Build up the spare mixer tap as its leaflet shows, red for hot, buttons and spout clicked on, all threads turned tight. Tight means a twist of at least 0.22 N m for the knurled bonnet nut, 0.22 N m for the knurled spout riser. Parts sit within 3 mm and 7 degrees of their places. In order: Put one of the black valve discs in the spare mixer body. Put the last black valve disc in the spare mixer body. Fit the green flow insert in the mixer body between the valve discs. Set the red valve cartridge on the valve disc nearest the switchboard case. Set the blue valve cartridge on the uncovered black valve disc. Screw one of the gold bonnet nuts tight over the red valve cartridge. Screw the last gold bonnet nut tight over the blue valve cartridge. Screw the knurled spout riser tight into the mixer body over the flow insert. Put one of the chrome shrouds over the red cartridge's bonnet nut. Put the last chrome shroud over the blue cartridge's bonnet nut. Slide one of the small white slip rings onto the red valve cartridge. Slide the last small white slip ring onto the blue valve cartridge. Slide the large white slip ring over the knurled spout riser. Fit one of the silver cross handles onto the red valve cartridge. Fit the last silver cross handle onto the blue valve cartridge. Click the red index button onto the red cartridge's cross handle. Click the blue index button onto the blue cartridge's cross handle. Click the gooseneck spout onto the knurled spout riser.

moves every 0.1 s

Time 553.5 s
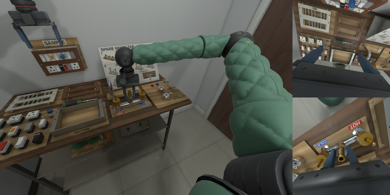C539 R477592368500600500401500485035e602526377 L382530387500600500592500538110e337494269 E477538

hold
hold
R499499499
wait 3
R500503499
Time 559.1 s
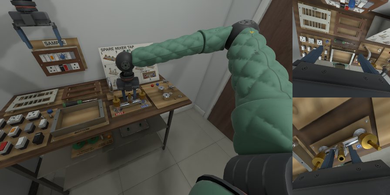C539 R476596368500600500596500529045e600516375 L382530387500600500592500538110e337494269 E477538

R500498499500443500500e498511504
R500498498500443500500
R501499498500444500500e497510504
R501500499500443500500
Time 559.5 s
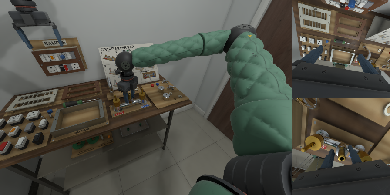C539 R476596368500600500544500590045e601520376 L382530387500600500592500538110e337494269 E477538

R500498500500444500500e497511504
R500499499500443500500
R500498499500443500500e497509503
R500499499500443500500
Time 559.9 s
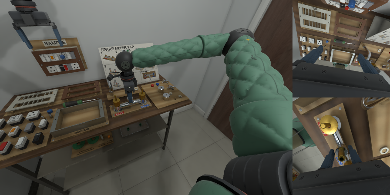C539 R476596368500600500464500593045e601523377 L382530387500600500592500538110e337494269 E477538

R500499499500444500500e497508503
R501499499500443500500
R501498499500443500500e498508503
R500498499500443500500
